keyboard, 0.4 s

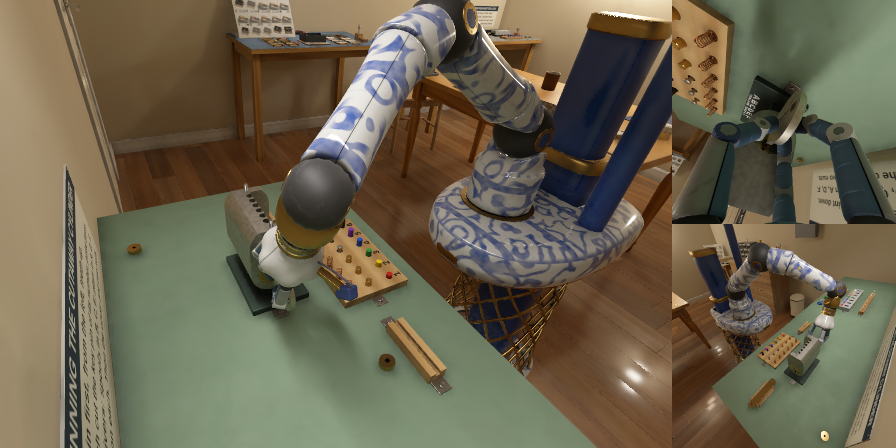R -57 425 440, -21 89 41, -87 2 -49, 14, tips 0 -16 146, 12 8 144, -13 8 144. Base. Camera 514, 4 58 82, 100 -7 0

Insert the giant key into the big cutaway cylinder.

> d20 r34 s12 z11 thumb 0 -2 0 index 4 1 2 middle -3 1 1
